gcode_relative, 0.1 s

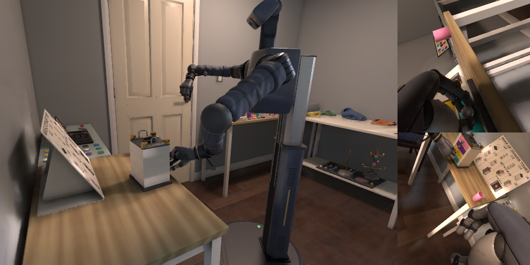R 420 -431 267, 0 1 -100, 34 94 1, 29, tips 15 25 124, 24 69 125, 6 69 125, -10 40 66, -22 40 59. L 476 179 37, 73 55 -41, -60 80 0, 12, tips 15 -32 124, 24 -60 125, 6 -59 125, -10 -43 56, -22 -42 51. Base. Camera 353 1054 437, -1 -97 -26, -100 0 3

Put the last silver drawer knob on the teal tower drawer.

T1 G91 G1 X0.0 Y0.0 Z0.0 A0.0 B0.0 C0.0 S29.1
T2 G91 G1 X1.4 Y1.1 Z-0.1 A0.0 B0.0 C0.0 S0.0
